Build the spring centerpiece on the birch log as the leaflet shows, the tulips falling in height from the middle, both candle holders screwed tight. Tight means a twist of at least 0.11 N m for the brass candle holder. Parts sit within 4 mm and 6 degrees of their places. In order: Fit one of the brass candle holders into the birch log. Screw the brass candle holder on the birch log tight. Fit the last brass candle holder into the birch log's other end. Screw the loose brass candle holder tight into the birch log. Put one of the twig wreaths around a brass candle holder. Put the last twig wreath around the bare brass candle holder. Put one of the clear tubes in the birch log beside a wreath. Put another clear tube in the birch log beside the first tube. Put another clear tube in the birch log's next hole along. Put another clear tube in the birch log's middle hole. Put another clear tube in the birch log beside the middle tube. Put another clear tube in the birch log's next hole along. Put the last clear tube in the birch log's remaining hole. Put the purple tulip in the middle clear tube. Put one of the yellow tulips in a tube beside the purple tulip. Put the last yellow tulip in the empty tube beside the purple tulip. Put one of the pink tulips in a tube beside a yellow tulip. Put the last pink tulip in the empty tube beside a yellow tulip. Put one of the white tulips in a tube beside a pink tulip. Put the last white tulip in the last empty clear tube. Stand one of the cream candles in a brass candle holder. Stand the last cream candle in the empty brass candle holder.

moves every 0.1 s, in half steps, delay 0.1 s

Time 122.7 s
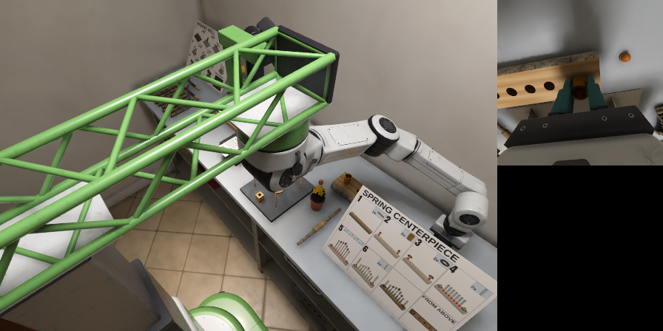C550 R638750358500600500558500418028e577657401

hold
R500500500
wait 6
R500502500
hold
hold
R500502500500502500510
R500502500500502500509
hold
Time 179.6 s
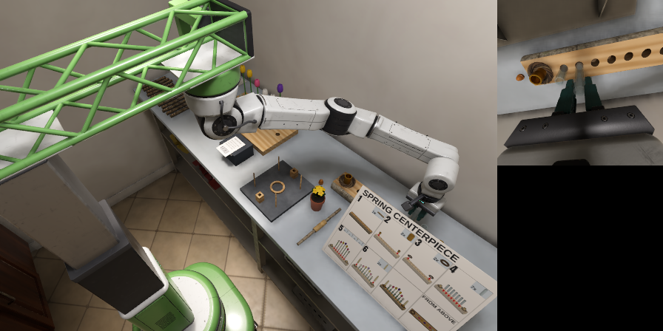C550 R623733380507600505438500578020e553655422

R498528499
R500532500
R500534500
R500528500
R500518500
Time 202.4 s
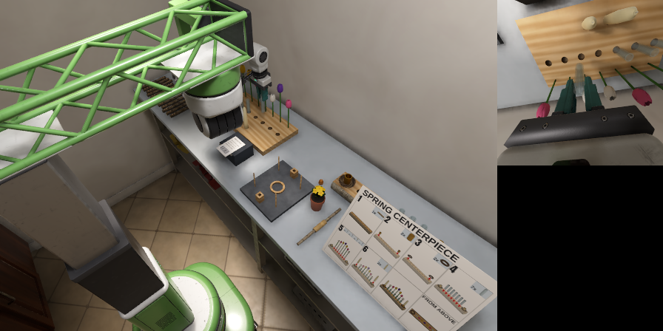C550 R499719532506600506438499579020e431641482

R588478394
R588484394
R586490394e543502516
R586494392e555504518
R586496392e565504519
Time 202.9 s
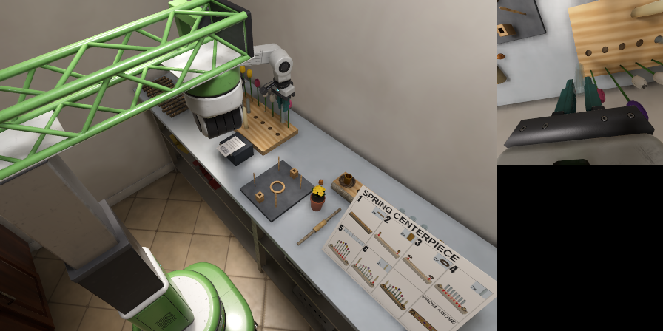C550 R522714504506600506438500579020e437641485

R586496394e576504519
R586494394e587508516
R586494392e595510512
R586494394e601510508
R586494394e611510501
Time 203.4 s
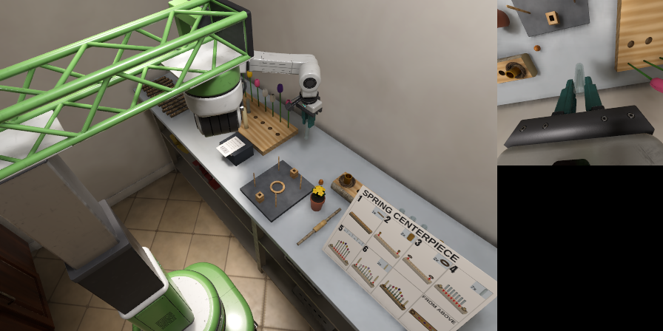C550 R545713476506600505438500579020e458643489

R586494394e616510494
R586494394499500497500e619508485
R586494394
R586494394
R586494394500500500500e624508455
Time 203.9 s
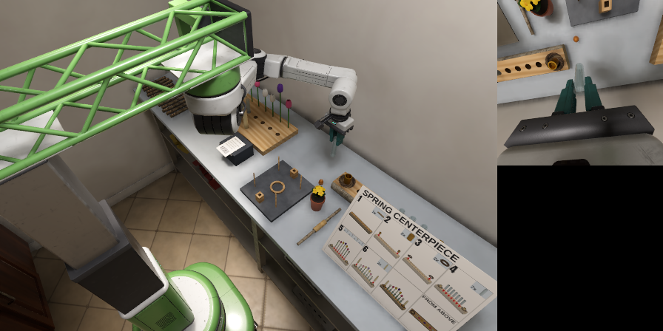C550 R566712450507600505438501578020e489645487

R586496394e623502446
R586498394e617502438
R584504393e610506429
R584510393e605508419
R583522395e597512410
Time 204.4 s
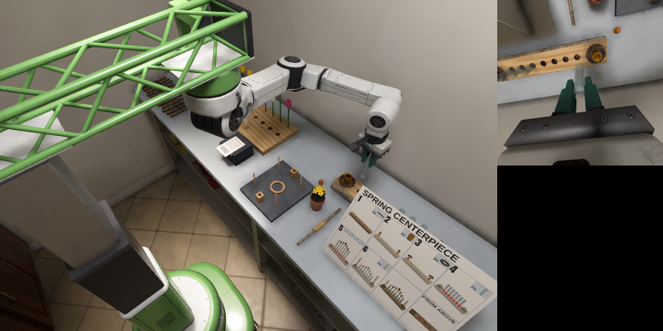C550 R589711422506600505438500578020e521647471

R581536401e586516406
R569552418
R552564437
R531562464
R514552484
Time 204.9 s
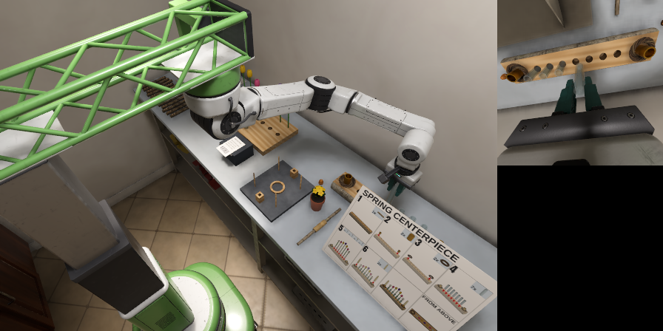C550 R608723398506600505438500578020e542652448

R505532497
R502516501
hold
hold
hold
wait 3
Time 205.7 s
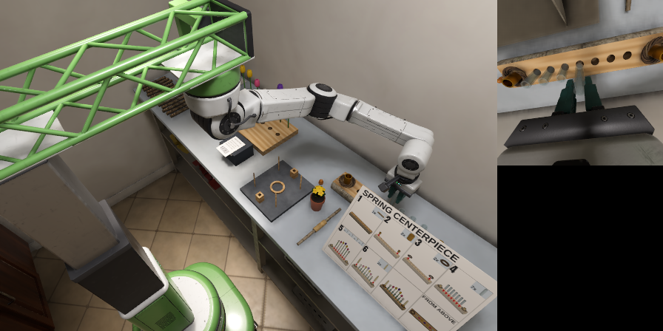C550 R610731396507600505438501578020e543657444

R499506502
R499512502499500502500
R497518501
R498520499
R500526500e503506492
R501528498
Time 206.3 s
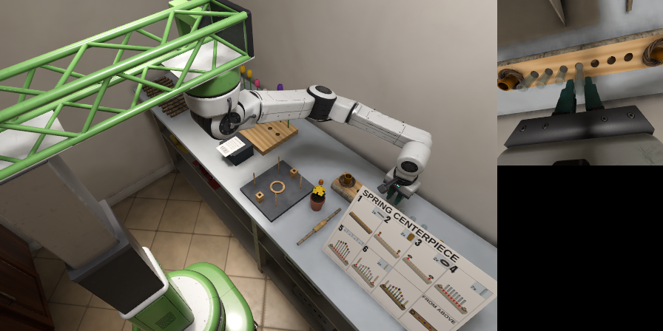C550 R609734396506600504438500578020e542659443

R500532500
R500534500
R500528500
R500518500
hold
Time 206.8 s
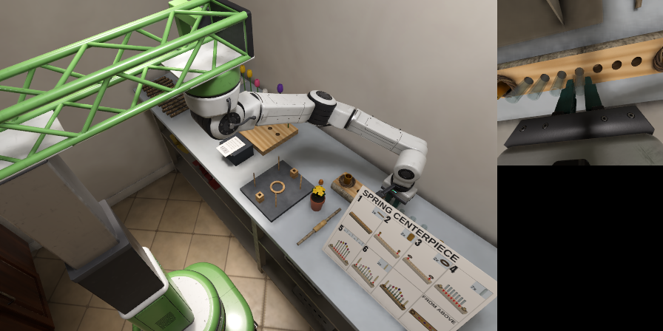C550 R609742396506600505438500578020e542662441

R498502499
hold
hold
R500500500500500500510
R500500500502500501508
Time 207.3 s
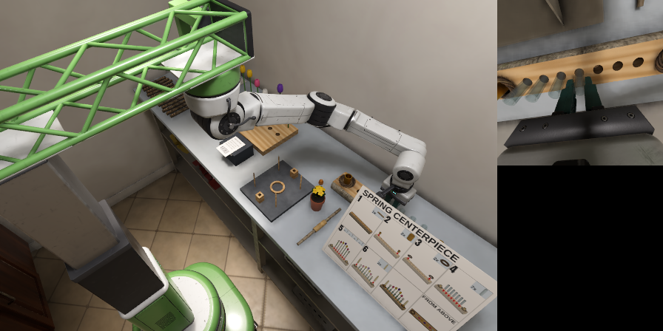C550 R609743396506600505438500578020e542663441

hold
R500500500500500500500
hold
hold
R498496499
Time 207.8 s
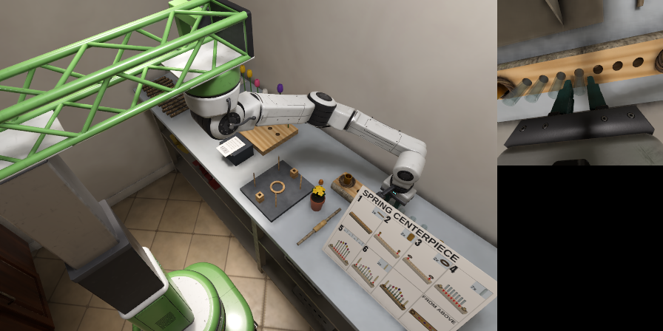C550 R610743396506600505438500578028e542663441

R498488499
R500476500
R500462500
R499446504500500500505
R494428506e502460526
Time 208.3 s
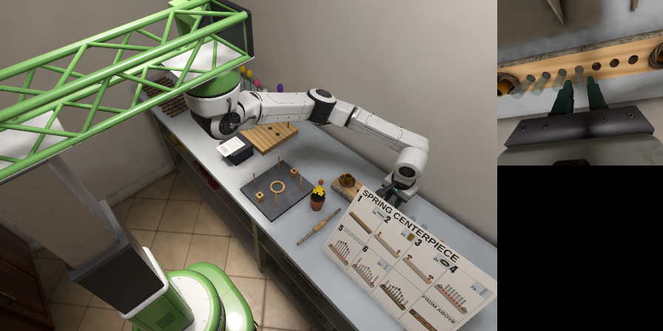C550 R609737396506600505438500578028e542661442

R482420522e490456543
R467418542e474462559
R450434561e457470572
R439454575e443478578
R432478585e430488578
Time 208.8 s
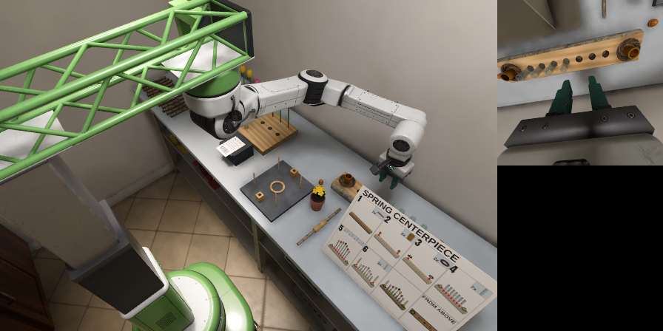C550 R603719404507600505438500579033e537651455

R429494588e420496575
R427506587e414502569
R427514587e410506561
R429522588e408506554
R429524586
